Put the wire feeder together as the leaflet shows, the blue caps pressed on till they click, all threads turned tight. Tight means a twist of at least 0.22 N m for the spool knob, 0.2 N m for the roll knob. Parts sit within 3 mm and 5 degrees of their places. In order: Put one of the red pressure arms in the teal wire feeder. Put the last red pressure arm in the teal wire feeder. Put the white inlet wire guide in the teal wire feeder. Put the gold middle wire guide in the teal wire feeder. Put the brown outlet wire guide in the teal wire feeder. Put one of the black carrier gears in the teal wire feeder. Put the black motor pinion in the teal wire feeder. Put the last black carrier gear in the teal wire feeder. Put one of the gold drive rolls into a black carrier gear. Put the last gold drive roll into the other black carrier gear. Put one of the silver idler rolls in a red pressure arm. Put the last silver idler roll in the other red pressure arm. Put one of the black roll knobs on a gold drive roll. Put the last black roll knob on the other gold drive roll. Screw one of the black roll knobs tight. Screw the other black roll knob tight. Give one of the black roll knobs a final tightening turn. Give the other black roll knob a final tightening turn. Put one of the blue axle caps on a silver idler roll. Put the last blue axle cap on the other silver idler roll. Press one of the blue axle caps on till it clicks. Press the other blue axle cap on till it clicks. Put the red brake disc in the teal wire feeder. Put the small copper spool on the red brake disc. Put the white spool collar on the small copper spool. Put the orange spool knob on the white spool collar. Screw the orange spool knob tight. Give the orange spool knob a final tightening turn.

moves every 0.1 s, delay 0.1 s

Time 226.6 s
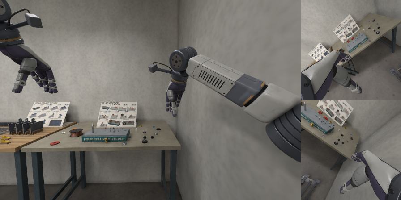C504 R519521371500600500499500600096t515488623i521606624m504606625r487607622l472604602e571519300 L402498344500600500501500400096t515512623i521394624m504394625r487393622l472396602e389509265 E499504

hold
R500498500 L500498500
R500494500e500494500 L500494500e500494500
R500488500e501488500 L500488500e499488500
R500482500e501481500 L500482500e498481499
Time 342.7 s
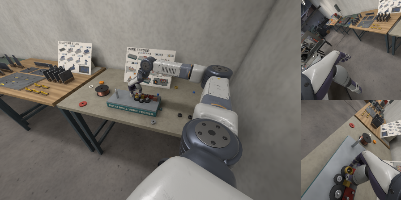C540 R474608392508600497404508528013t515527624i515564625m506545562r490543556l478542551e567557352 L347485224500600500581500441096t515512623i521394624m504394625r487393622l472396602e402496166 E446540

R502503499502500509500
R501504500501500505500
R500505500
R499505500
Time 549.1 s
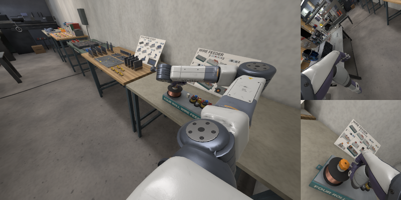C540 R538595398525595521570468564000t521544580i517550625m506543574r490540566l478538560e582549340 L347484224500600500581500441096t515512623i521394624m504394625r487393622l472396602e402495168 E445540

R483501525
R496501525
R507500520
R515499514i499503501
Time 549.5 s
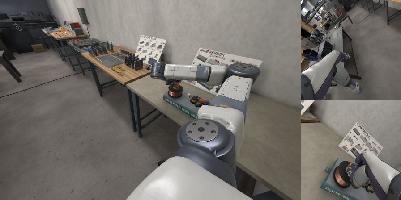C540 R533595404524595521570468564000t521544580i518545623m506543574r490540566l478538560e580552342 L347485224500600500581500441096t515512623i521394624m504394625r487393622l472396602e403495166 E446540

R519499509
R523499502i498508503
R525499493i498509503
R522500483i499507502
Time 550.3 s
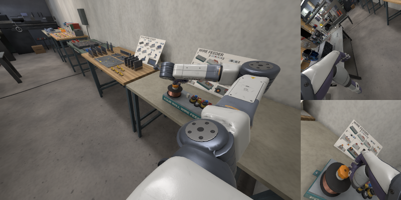C540 R543595403524595522570468564000t521544580i517552625m506543574r490540566l478538560e586547336 L347484224500600500581500441096t515512623i521394624m504394625r487393622l472396602e402495167 E445540

R481500490i501494498
R478500498i501491497
R475500506i502489497
R477501517i502491497
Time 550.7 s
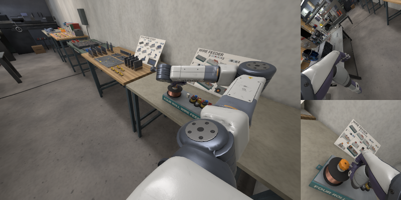C540 R537595398525595521570468564000t521544580i517549624m506543574r490540566l478538560e582549340 L347484224500600500581500441096t515512623i521394624m504394625r487393622l472396602e402496168 E445540

R484502524i500499500
R497501524
R507499519i499503501
R515499514i499504502
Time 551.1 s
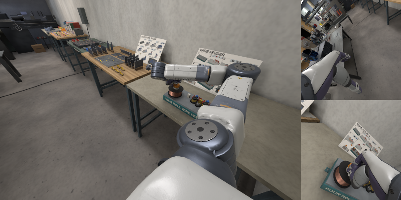C540 R533595405524595521570468564000t521544580i518543622m506543574r490540566l478538560e579551342 L347485224500600500581500441096t515512623i521394624m504394625r487393622l472396602e403495167 E446540

R519500509
R523500503i499508503e514494487
R525500494e516493484
R522500483i499508503
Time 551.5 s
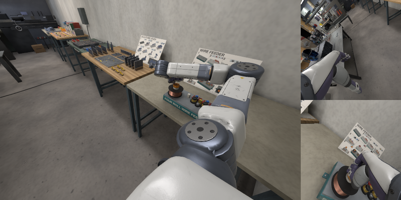C540 R538595409523595522569468564000t521544580i518543623m506543574r490540566l478538560e582550340 L347485224500600500581500441096t515512623i521394624m504394625r487393622l472396602e403495166 E446540

R515499476i498506502
R503500476
R493501480500500500500i499500500
R485501486i501494498
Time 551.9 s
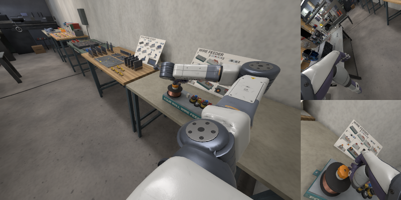C540 R543595401524595522570468564000t521544580i516555627m506543574r490540566l478538560e586547335 L347484224500600500581500441096t515512623i521394624m504394625r487393622l472396602e402495168 E445540

R483500490i501495499
R486500495i501493498
Ri501492498
Ri501493498
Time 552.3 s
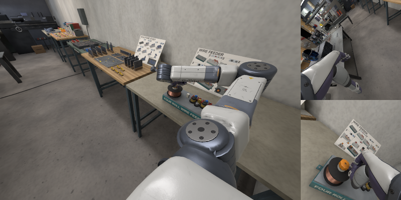C540 R539595398524595522570468564000t521544580i516555626m506543574r490540566l478538560e584548337 L347484224500600500581500441096t515512623i521394624m504394625r487393622l472396602e402495167 E445540

Ri501493498
Ri501493498
Ri501495498
R498501502
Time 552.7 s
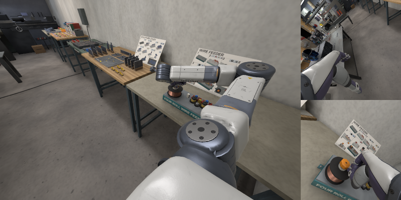C540 R538595397524595522570468564000t521544580i517546624m506543574r490540566l478538560e585548338 L347484224500600500581500441096t515512623i521394624m504394625r487393622l472396602e402495168 E446540

Ri500498499
Ri500501501
R494500503
R486500506i500502501
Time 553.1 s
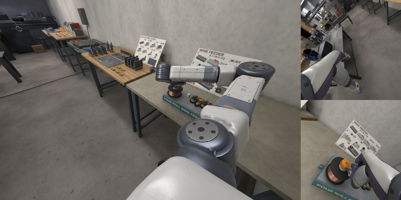C540 R538595397524595522570468564000t521544580i518544623m506543574r490540566l478538560e584548338 L347484224500600500581500441096t515512623i521394624m504394625r487393622l472396602e402495167 E446540

R482499513i500501500
R485499519
R494500521i499503501
R503500520
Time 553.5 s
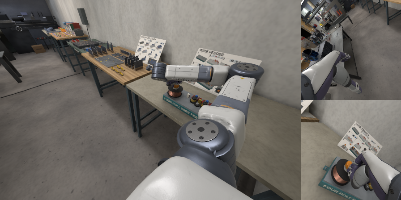C540 R533595401524595522570468564000t521544580i518544623m506543574r490540566l478538560e580551342 L347484224500600500581500441096t515512623i521394624m504394625r487393622l472396602e403495167 E445540

R511500517
R517500513i499504502
R522500506i499506502
R524500497
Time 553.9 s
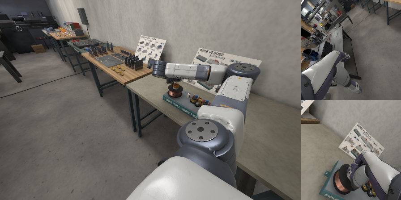C540 R536595409523595522570468564000t521544580i518544623m506543574r490540566l478538560e581550341 L347484224500600500581500441096t515512623i521394624m504394625r487393622l472396602e403495167 E445540

R523500487
R517500478i499504501
R507499475
R496500476i499500500
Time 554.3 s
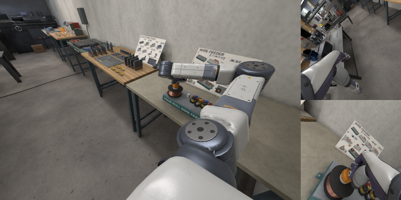C540 R543595404524595522570468564000t521544580i517552626m506543574r490540566l478538560e585547336 L347484224500600500581500441096t515512623i521394624m504394625r487393622l472396602e402495167 E445540

R487500481i500498500
R481501487
R478500494i501492498
R475500502i502489497
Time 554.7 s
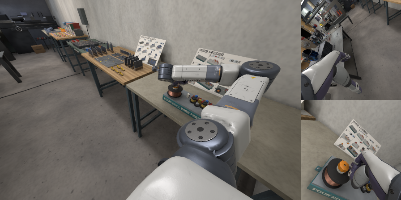C540 R540595398524595522570467563000t521544580i516557627m506543574r490540566l478538560e584548338 L347484224500600500581500441096t515512623i521394624m504394625r487393622l472396602e402495167 E446540

R477500508i502490497
Ri501495498
Ri500501500
hold
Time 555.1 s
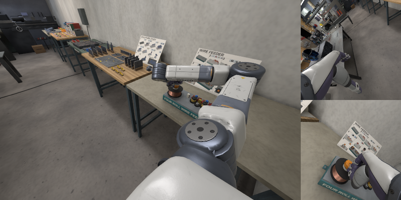C540 R534595399524595522570468564000t521544580i518545623m506543574r490540566l478538560e582550341 L347485224500600500581500441096t515512623i521394624m504394625r487393622l472396602e403495167 E446540

Ri500500501
Ri500501501
Ri500499500
R498502501i499501500
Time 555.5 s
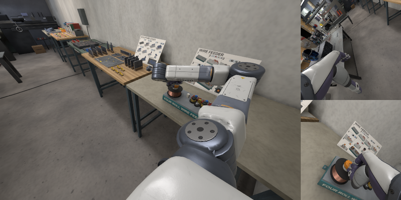C540 R533595399524595522570468564000t521544580i518547624m506543574r490540566l478538560e581550342 L347484224500600500581500441096t515512623i521394624m504394625r487393622l472396602e402495168 E445540

hold
R500500500
Ri500502501
Ri500502501
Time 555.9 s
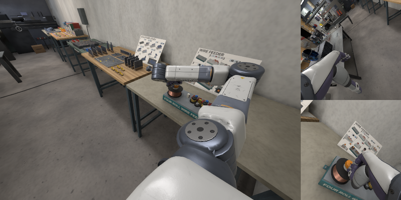C540 R533595399524595522570468564000t521544580i518546624m506543574r490540566l478538560e581550341 L347484224500600500581500441096t515512623i521394624m504394625r487393622l472396602e402495167 E445540

hold
R499500502
R497500508
R496500516i499501500
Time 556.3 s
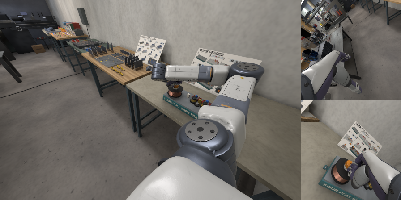C540 R533595400524595522570468564000t521544580i518547624m506543574r490540566l478538560e580551342 L347484224500600500581500441096t515512623i521394624m504394625r487393622l472396602e402495167 E446540

R500501521
R507501520
R514500515i499502501
R520499509
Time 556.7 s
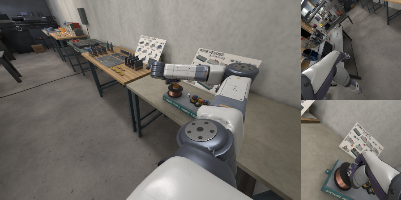C540 R534596407524595522570468564000t521544580i518545623m506543574r490540566l478538560e579551343 L347484224500600500581500441096t515512623i521394624m504394625r487393622l472396602e403495167 E446540

R523500501
R523500492i499507502e515493485
R519500483i499504501
R511499477
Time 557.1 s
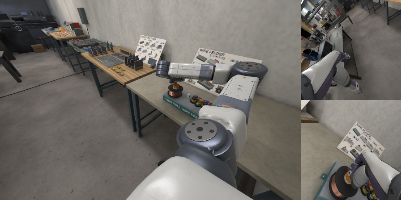C540 R541596408524595522570468564000t521544580i517551625m506543574r490540566l478538560e584548337 L347484224500600500581500441096t515512623i521394624m504394625r487393622l472396602e403495167 E446540

R501500475
R491500478
R483500483i500496499
R478500490
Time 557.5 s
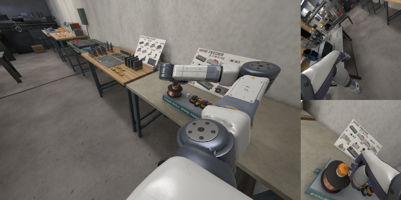C540 R542596400524595522570467564000t521544580i516554626m506543574r490540566l478538560e586547336 L347484224500600500581500441096t515512623i521394624m504394625r487393622l472396602e402495167 E446540

R474500499
R474500508i501495498
R478501519i500497499
R487502521i500499500
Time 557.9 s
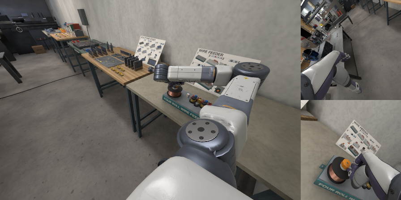C540 R534595400524595522570468564000t521544580i517546624m506543574r490540566l478538560e581551342 L347484224500600500581500441096t515512623i521394624m504394625r487393622l472396602e402495168 E445540

R495501512
Ri500501501
R500499499
Ri500502501
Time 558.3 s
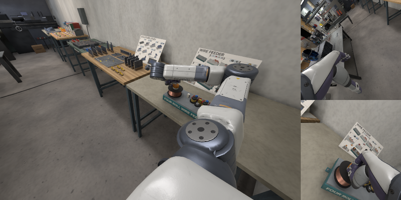C540 R532596404524595522570468564000t521544580i518546624m506543574r490540566l478538560e578552344 L347484224500600500581500441096t515512623i521394624m504394625r487393622l472396602e402495167 E445540

hold
R499500498
R497498495
R496494494499497500500
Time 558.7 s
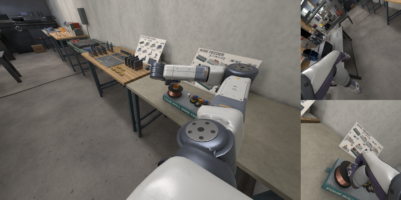C540 R532596403524595522570468564000t521544580i518547624m506543574r490540566l478538560e579552343 L347484224500600500581500441096t515512623i521394624m504394625r487393622l472396602e402495167 E446540

R497488497499492501500
R500486500497481503500
R503488501495468504500
R506490500493459504500e541481451
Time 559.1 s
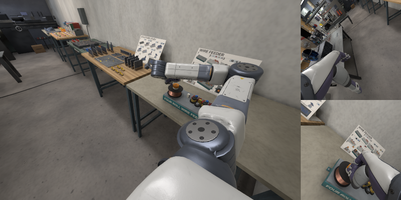C540 R531592402518596523559471576000t521544580i518548625m506543574r490540566l478538560e586548336 L347484224500600500581500441096t515512623i521394624m504394625r487393622l472396602e403495167 E446540

R507491500492455504500e540486446
R506493501491454503500
R506494503491454502500
R506494504492455500500
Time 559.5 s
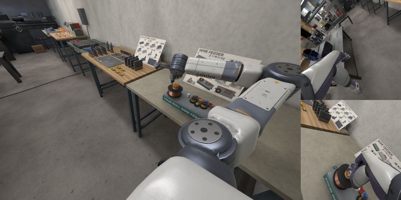C540 R532589403502599517507483598000t521544580i518548625m506543574r490540566l478538560e597543319 L347484224500600500581500441096t515512623i521394624m504394625r487393622l472396602e402495167 E445540

R507494505493458500500
R506495505494460499500
R507496505495461498500
R506497504495462497500
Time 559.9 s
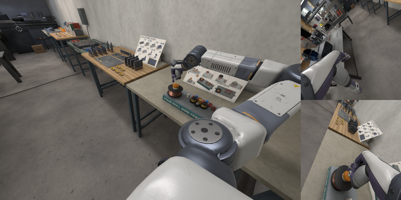C540 R534587403497600507459492591000t521544580i518548625m506543574r490540566l478538560e599542315 L347484224500600500581500441096t515512623i521394624m504394625r487393622l472396602e402495167 E445540

R505499503496468497500
R504500503497475498500
R505503502498485498500
R505504502
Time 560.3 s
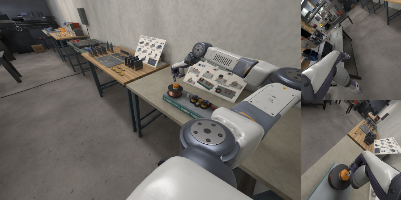C540 R536586405499600500422499563000t521544580i518548625m506543574r490540566l478538560e597548321 L347484224500600500581500441096t515512623i521394624m504394625r487393622l472396602e402495167 E445540

R504505501
R503505500
hold
hold
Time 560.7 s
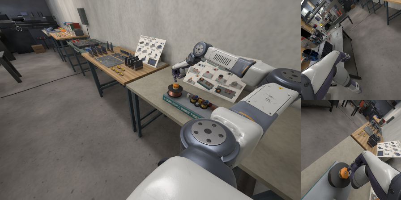C540 R538588405500600499421500561000t521544580i518548625m506543574r490540566l478538560e597548321 L347484224500600500581500441096t515512623i521394624m504394625r487393622l472396602e402495167 E445540

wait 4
R501499500
hold
hold
hold
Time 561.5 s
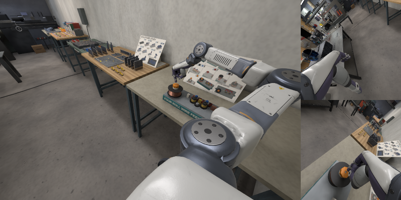C540 R538588405500600500421500561000t521544580i518548625m506543574r490540566l478538560e597548321 L347484224500600500581500441096t515512623i521394624m504394625r487393622l472396602e402495167 E445540

Ri499501500
Rt499500510i499510503m500500505
Rt497490531i500530504m499506524
Rt495464542i503545502m499530544
Rt495447530i504544497m498554542l501501500
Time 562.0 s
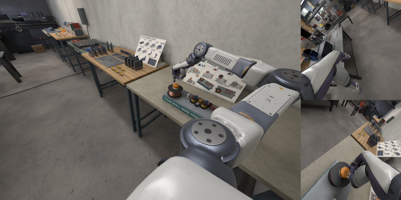C540 R538588405500600500421500561013t518534612i517574629m505550602r490540566l478538560e597548321 L347484224500600500581500441096t515512623i521394624m504394625r487393622l472396602e402495167 E445540

Rt497457512i506532495m500551525
Rt499476500m502535506
Rt500491499
Rt500496499i501502499
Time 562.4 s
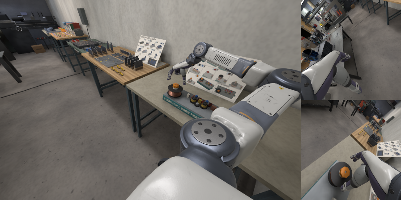C540 R538588405500600500421500561096t515489623i523605624m506604626r490540566l478539560e597548321 L347484224500600500581500441096t515512623i521394624m504394625r487393622l472396602e403495167 E445540

hold
R500501500t500511501i501493501m501494500
R500503499t500516501i501489500m501489499
R500506499500499500500t500514501m500489500
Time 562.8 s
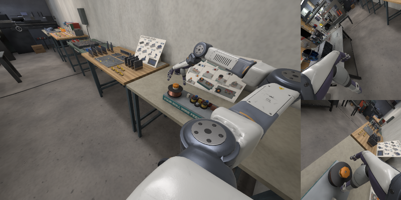C540 R538588405500600500421500561090t515495624i524598627m506602626r490540566l479539560e597548321 L347484224500600500581500441096t515512623i521394624m504394625r487393622l472396602e403495167 E445540

R501507499t500512500m500488500
R501508499t500512500i500492499m500488500
R501508499t500506500i500488500m500488500
R500508499t500504500m500495500
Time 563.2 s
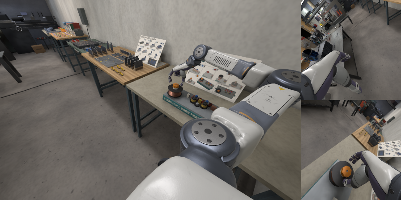C540 R538591404500600500420500560060t515511625i524587625m506586625r490540566l479539560e597548320 L347484224500600500581500441096t515512623i521394624m504394625r487393622l472396602e402495167 E445540

R500508499t500502500m500495500
R500508499t500503500i499500500m500499500
R500507500t500509499i499497499m500495499r500500498l500500498
R500506500t500502500i500497500m500498500r500500499l501500500
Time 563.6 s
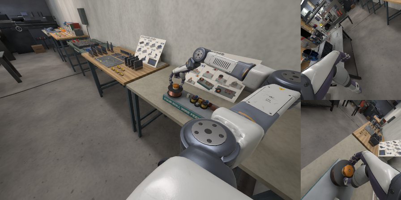C540 R539595404500600500420500560049t515516624i523579625m506580625r490540566l478539559e598549320 L347484224500600500581500441096t515512623i521394624m504394625r487393622l472396602e402495167 E445540

R499504500t500498500i501500500m500499500r500500501
R499502500r500500501l500500501
hold
hold
Rt500502500i500499500m500499500
